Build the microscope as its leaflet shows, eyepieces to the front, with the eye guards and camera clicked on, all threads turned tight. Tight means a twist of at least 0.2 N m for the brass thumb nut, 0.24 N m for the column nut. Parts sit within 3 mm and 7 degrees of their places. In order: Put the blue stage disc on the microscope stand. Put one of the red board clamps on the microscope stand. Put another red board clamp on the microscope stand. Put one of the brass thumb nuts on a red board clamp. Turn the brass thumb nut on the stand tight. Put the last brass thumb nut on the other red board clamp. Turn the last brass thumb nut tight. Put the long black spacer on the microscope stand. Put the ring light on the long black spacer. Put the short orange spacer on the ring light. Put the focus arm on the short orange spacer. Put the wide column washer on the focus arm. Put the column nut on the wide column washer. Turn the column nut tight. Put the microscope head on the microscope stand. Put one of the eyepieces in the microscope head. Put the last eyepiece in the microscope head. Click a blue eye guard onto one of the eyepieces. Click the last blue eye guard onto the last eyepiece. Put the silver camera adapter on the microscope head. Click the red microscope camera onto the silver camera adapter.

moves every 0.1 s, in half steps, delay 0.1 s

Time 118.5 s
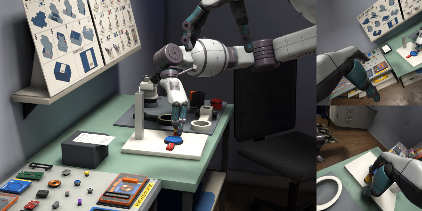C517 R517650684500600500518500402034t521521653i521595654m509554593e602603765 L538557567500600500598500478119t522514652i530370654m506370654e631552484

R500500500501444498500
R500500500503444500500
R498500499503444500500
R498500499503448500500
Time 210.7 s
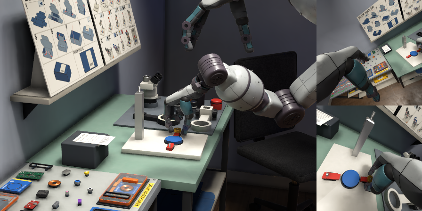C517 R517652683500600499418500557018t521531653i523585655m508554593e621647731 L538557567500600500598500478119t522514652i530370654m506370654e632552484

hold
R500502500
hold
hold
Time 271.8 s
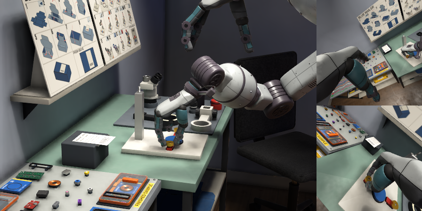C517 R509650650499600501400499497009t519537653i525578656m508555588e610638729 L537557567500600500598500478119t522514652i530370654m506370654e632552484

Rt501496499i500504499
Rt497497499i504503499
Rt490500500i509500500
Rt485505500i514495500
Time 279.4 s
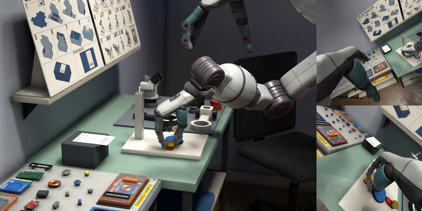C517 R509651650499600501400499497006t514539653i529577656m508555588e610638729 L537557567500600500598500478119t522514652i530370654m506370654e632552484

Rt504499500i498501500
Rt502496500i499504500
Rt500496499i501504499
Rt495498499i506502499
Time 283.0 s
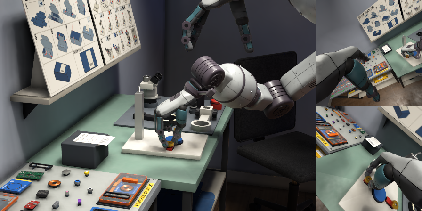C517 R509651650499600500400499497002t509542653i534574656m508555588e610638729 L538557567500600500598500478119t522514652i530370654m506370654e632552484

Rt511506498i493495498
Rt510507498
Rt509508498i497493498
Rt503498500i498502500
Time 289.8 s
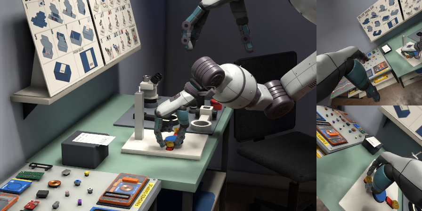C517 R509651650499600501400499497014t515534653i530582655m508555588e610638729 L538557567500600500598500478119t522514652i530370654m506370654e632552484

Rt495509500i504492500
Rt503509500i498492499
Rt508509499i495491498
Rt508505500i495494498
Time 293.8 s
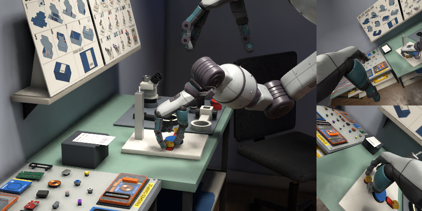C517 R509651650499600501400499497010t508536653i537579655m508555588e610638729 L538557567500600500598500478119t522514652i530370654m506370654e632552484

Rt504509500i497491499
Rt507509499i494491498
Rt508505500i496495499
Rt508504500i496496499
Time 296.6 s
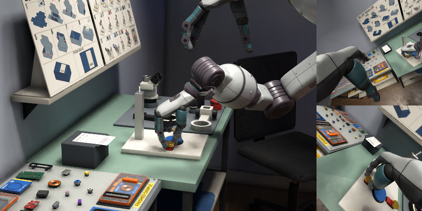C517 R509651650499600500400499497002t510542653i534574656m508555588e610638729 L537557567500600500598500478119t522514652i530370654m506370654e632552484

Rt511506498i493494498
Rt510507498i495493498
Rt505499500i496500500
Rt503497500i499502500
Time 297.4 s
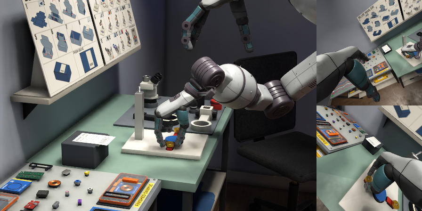C517 R509651650499600501400499497015t521533653i525582655m508555588e610638729 L538557567500600500598500478119t522514652i530370654m506370654e632552484

Rt484509500i514492500
Rt490509500i509491500
Rt499509500i502492499
Rt506509499i496491498
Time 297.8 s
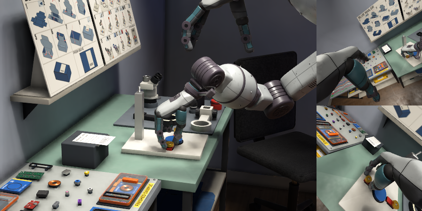C517 R509651650499600501400499497004t503540654i541575656m508555588e610638729 L538557567500600500598500478119t522514652i530370654m506370654e632552484

Rt508509499i494491498
Rt508504500i496495499
Ri496496499
Rt509503500i496496498
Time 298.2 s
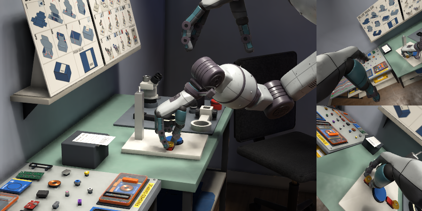C517 R509651650499600501400499497000t506545653i538571655m508555588e610638729 L538557567500600500598500478119t522514652i530370654m506370654e632552484

R500502500t510503499i495497498
Rt511503498i494497497
Rt512504498i493496498
Rt511505498i493495498
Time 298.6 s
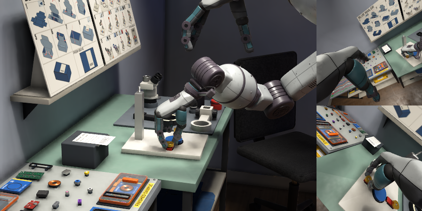C517 R509651650499600501400499497003t511541653i533575655m508555588e610638729 L538557567500600500598500478119t522514652i530370654m506370654e632552484

Rt511506498i494494498
Ri496493498
Rt503499500i497502500
Rt501496500i499504500
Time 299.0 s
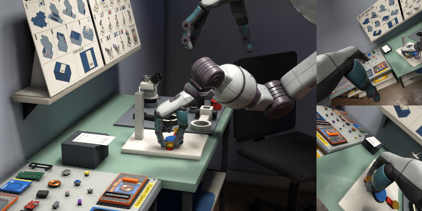C517 R509651650499600501400499497009t520537653i525578655m508555588e610638729 L537557567500600500598500478119t522514652i530370654m506370654e632552484

Rt500496500i501504500
Rt495498500i506502500
Rt488502500i512498500
Rt484507500i515493500
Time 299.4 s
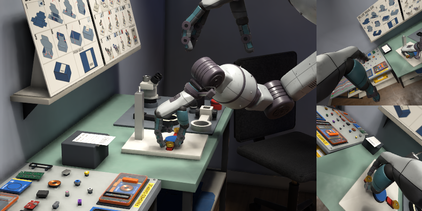C517 R509651650499600501400499497015t519534653i526582656m508555588e610638729 L538557567500600500598500478119t522514652i530370654m506370654e632552484

Rt487509500i512492500
Rt495509499i504492499
Rt503509499i497491498
Rt507509499i494491498
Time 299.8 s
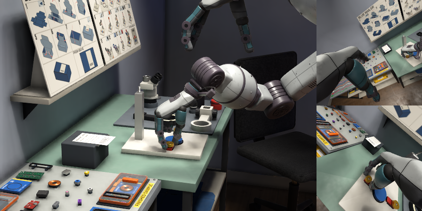C517 R509651650499600501400499497002t503542653i541574655m508555588e610638729 L538557567500600500598500478119t522514652i530370654m506370654e632552484

Rt508505500
Rt508504500i497496499
Rt508503500i496496498
Rt509503499i495497498
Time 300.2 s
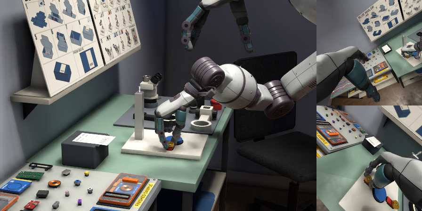C517 R509651650499600501400499497000t506545653i538571655m508555588e610638729 L538557567500600500598500478119t522514652i530370654m506370654e632552484

Rt510503499i493497498
Rt511503499i493496498
Rt511505499i493495498
Rt511506498i494494498
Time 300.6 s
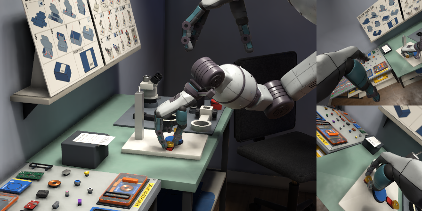C517 R509651650499600501400499497005t512540653i531576656m508555588e610638729 L537557567500600500598500478119t522514652i530370654m506370654e632552484

Rt510507498i496493498
Rt505499500i497501500
Rt503497500i499503500
Rt501496499i500504499
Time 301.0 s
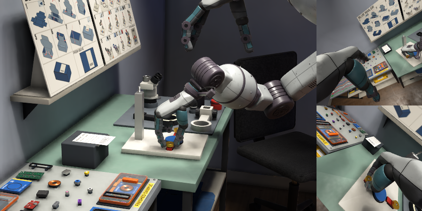C517 R509651650499600501400499497009t520537654i524579656m508555588e610638729 L537557567500600500598500478119t522514652i530370654m506370654e632552484

Rt497497499i503503499
Rt490500500i509500500
Rt485505500i514495500
Rt485509500i514491500
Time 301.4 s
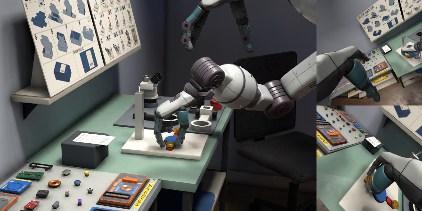C517 R509651650499600501400499497015t517533653i528582655m508555588e610638729 L538557567500600500598500478119t522514652i530370654m506370654e632552484

Rt492509500i508492500
Rt500509500i500492499
Rt506509499i495491498
Rt507508499i494491498
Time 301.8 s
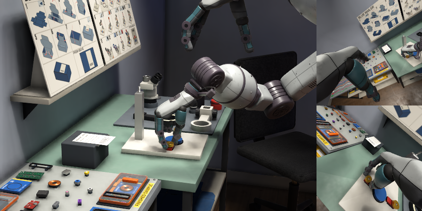C517 R509651650499600501400499497000t504543653i541572655m508555588e610638729 L538557567500600500598500478119t522514652i530370654m506370654e632552484

Rt507504500i496495499
Rt508503500i496496499
Rt509503500i495497498
Rt510503499i494497498
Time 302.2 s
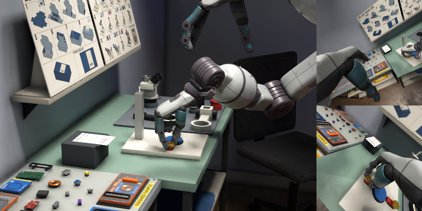C517 R509651650499600501400499497000t506544653i537571655m508555588e610638729 L538557567500600500598500478119t522514652i530370654m506370654e632552484

Rt511503499i494496498
Rt512504498i494495498
Rt512505498i494495498
Rt510507498i494494498
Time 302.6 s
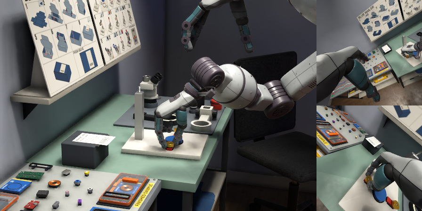C517 R509651650499600501400499497006t513539653i530576656m508555588e610638729 L537557567500600500598500478119t522514652i530370654m506370654e632552484

Rt508508498
Rt503498500i498502500
Rt501495500i500505500
Rt499496500i502504500
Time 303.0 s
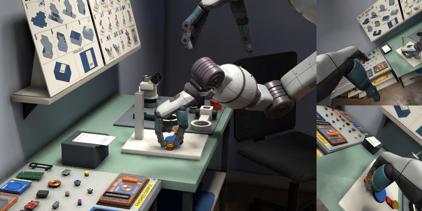C517 R509651650499600501400499497010t521537653i524579656m508555588e610638729 L538557567500600500598500478119t522514652i530370654m506370654e632552484

Rt493499500i507501500
Rt487504500i513496500
Rt484508500i514492500
Rt489509499i510491499
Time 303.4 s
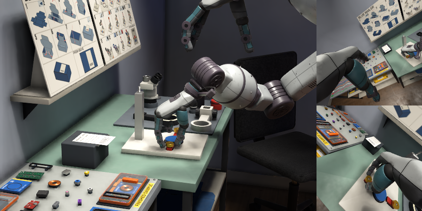C517 R509651650499600501400499497013t514534654i532581656m508555588e610638729 L538557567500600500598500478119t522514652i530370654m506370654e632552484

Rt497509499i503492499
Rt504509499i497492498
Rt507509500i494492498
Rt508505500i496495499
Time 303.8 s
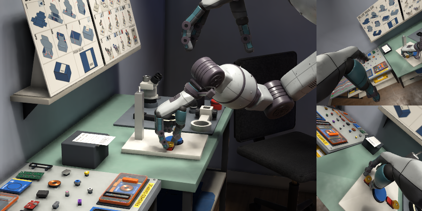C517 R509651650499600501400499497000t505545653i540570655m508555588e610638729 L538557567500600500598500478119t522514652i530370654m506370654e632552484

Ri496496499
R500502500t509503499i496496498
Rt509503499i494496498
Rt511503499i494497498
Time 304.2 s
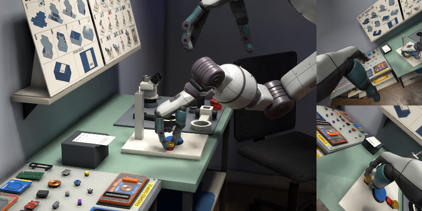C517 R509651650499600501400499497000t507544653i537572655m508555588e610638729 L538557567500600500598500478119t522514652i530370654m506370654e632552484

Rt511504499i493496498
Rt511505498i493495497
Rt511506498i494494498
Rt509507498i496493498
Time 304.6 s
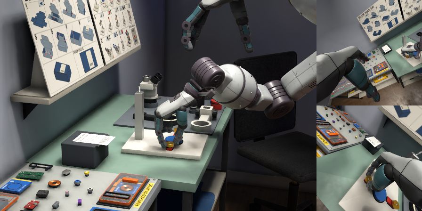C517 R509651650499600501400499497007t515539653i528577655m508555588e610638729 L538557567500600500598500478119t522514652i530370654m506370654e632552484

Rt504499500i497501500
Rt502496500i499503500
R500500500t501495500i501504500
Rt496497500i505502500
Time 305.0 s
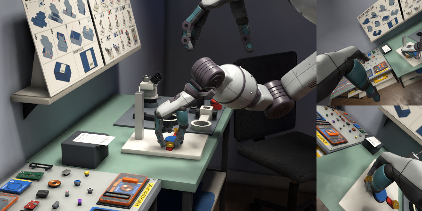C517 R509651650499600501400499497010t520537653i523580656m508555588e610638729 L538557567500600500598500478119t522514652i530370654m506370654e632552484

Rt489501500i511499500
Rt484507500i514494500
Rt486509500i513492500
Rt493509499i506492499
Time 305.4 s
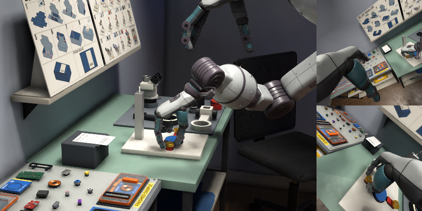C517 R509651650499600501400499497012t510535654i535580656m508555588e610638729 L538557567500600500598500478119t522514652i530370654m506370654e632552484

Rt502509499i499491498
Rt507509499i495491498
Rt508506500i495494499
Rt507504500
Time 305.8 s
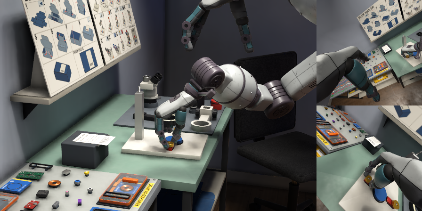C517 R509651650499600501400499497000t505545653i539570654m508555588e610638729 L538557567500600500598500478119t522514652i530370654m506370654e632552484

Rt508503500i496496499
Rt509503499i495496498
Rt510503499i494497498
Rt511503499i493497498
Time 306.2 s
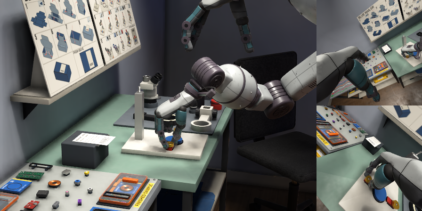C517 R509651650499600500400499497000t508543653i536572656m508555588e610638729 L538557567500600500598500478119t522514652i530370654m506370654e632552484

Rt512504499i493496498
Rt512505499i494495498
Rt511507498i495494498
Rt506499500i496501500
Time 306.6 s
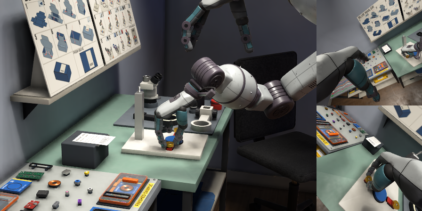C517 R509651650499600500400499496007t515539653i528577656m508555588e610638729 L538557567500600500598500478119t522514652i530370654m506370654e632552484

Rt505497500i498503500
Rt503495500i499504500
Rt499497499i502503499
Rt492500500i508500500
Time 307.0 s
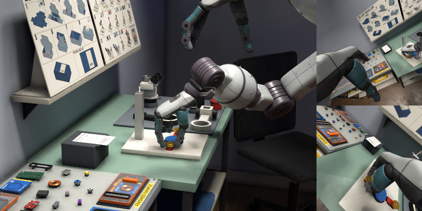C517 R509651650499600501400499496013t521535653i524581656m508555588e610638729 L538557567500600500598500478119t522514652i530370654m506370654e632552484

Rt486505500i514496500
Rt484509500i514492500
Rt490509500i509491500
Rt498509500i501492499
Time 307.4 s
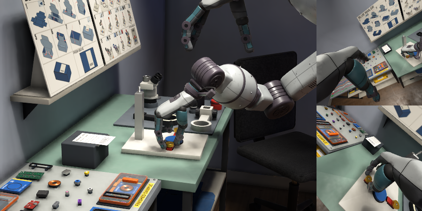C517 R509651650499600501400499497008t507538654i538578656m508555588e610638729 L538557567500600500598500478119t522514652i530370654m506370654e632552484

Rt506509499i496491498
Rt508509499i495491498
Rt508504500i496495499
hold
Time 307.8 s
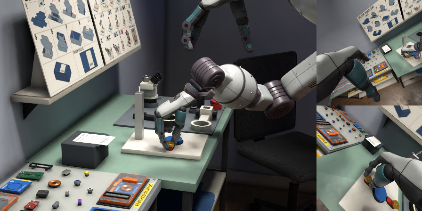C517 R509652650499600501400499497000t506546653i539570655m508555588e610638729 L538557567500600500598500478119t522514652i530370654m506370654e632552484

Rt508503499i495496498
Rt510502499i494497498
Rt512502499i493497498
R500500500500500500500t513503499i493497498
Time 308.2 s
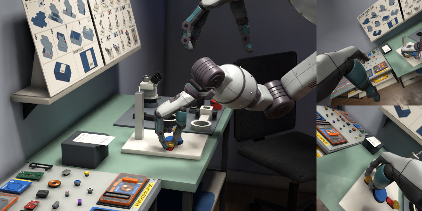C517 R509652650499600500400499496001t508543653i534573656m508555588e610638729 L537557567500600500598500478119t522514652i530370654m506370654e632552484

Rt513504499i493496498
Rt513505499i494494498
Rt512507499
Rt507498500i497502499
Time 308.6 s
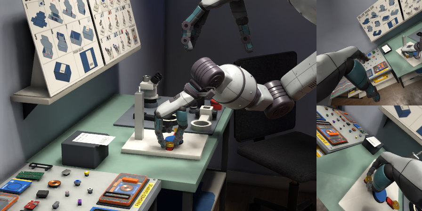C517 R509652650499600501400499496008t515538653i525578656m508555588e610638729 L537557567500600500598500478119t522514652i530370654m506370654e632552484

Rt505495500i499505500
Rt503495500
R500500500t495498500i505502500
Rt488502500i512497500
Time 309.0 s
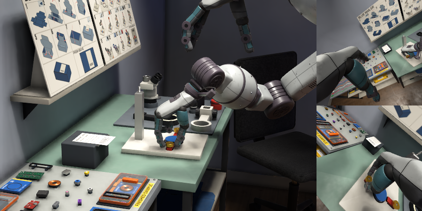C517 R509652650499600500400499496015t520534653i524582656m508555588e610638729 L538557567500600500598500478119t522514652i530370654m506370654e632552484

Rt484507500i515493500
Rt487509500i512492500
Rt496509499i505492499
Rt503509499i498492498
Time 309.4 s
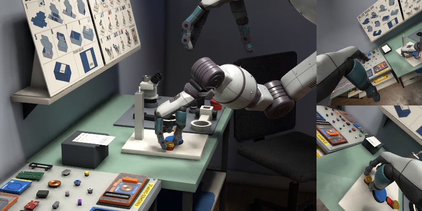C517 R509652650499600500400499496004t503540654i541575656m508555588e610638729 L538557567500600500598500478119t522514652i530370654m506370654e632552484

Rt508509499i495491498
Rt508505500i495494499
Ri496495499
Rt508503500i496496498
Rt509503500i495496498
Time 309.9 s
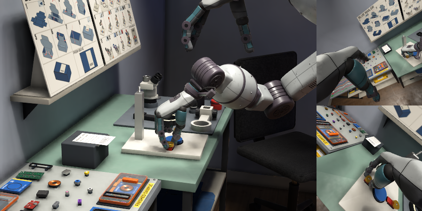C517 R509651650499600500400499496000t506544653i538571655m508555588e610638729 L538557567500600500598500478119t522514652i530370654m506370654e632552484

Rt511503499i494497498
Rt512504499i493497498
Rt513504499i493496498
Rt512505498i493495498
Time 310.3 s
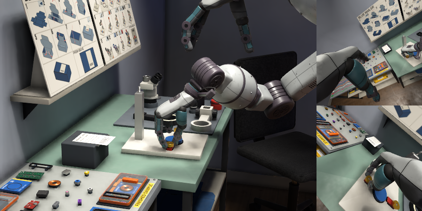C517 R509652650499600500400499496004t510541653i532575655m508555588e610638729 L537557567500600500598500478119t522514652i530370654m506370654e632552484

Rt512506498
Rt509506498
Rt507502500i499497499
Rt505496501i499504500
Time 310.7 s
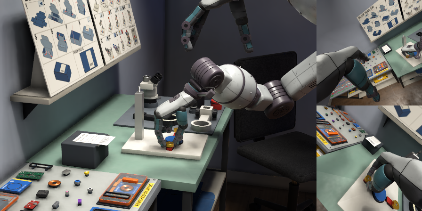C517 R509652651499600501400499496007t516539653i525577655m508555588e610638730 L537557567500600500598499478119t522514652i530370654m506370654e631552484

Rt505494501i499505500
hold
hold
Ri500501500
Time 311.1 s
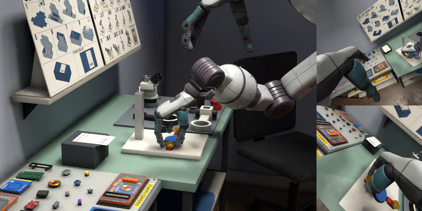C517 R509652650499600500400499496015t521533654i524582655m508555588e610638729 L538557567500600500598500478119t522514652i530370654m506370654e632552484

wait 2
Ri499501500m500500503
hold
Rt500501500i499500500
Rt500498500i499502500m500500502
R500502500
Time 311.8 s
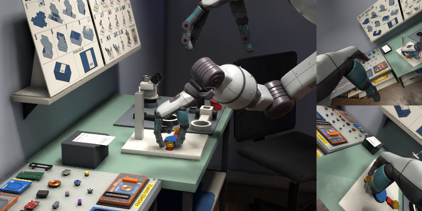C517 R509652650499600500400499496016t521533654i523584655m508555591e610638729 L538557567500600500598500478119t522514652i530370654m506370654e632552484

Rm500499502
hold
R500502500
hold
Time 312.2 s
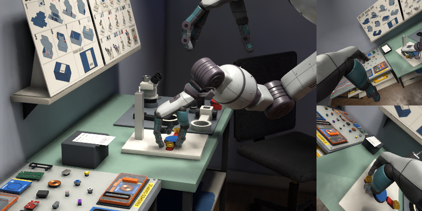C517 R509652650499600500400499496019t521530654i522585655m509554593e610638729 L538557567500600500598500478119t522514652i530370654m506370654e632552484

R500502500
R500502500
hold
R500502500
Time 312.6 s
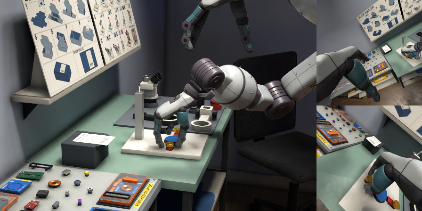C517 R509652650499600500400499496019t521530654i522585655m509554593e610638729 L538557567500600500598500478119t522514652i530370654m506370654e632552484

hold
R500502500
hold
R500502500
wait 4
R500498500
R500496500
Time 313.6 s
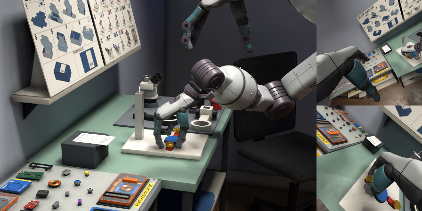C517 R509653650499600500400499496019t521530654i522585655m509554593e610639729 L538557567500600500598500478119t522514652i530370654m506370654e632552484

R500494500
hold
R500496500
hold
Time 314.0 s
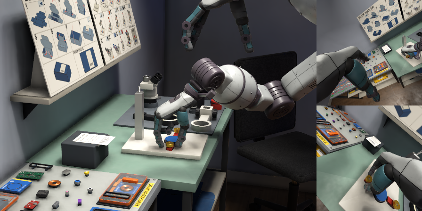C517 R509652650499600500400499496019t521530654i522585655m509554593e610638729 L538557567500600500598500478119t522514652i530370654m506370654e632552484

hold
hold
Rt501504500i501496500
Rt501507500i501493500
Ri501493500
